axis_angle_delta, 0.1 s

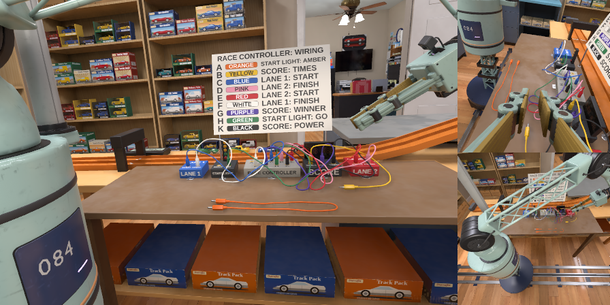R 690 415 190, -83 -1 -56, -1 100 0, 20. Base. Camera 459 -312 303, -16 95 -25, 99 15 -7

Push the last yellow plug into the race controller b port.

position: 0.2 -0.1 -1.6; rotation: 0.27 0.96 0.00 0.5
base: 0.0 0.0 0.0
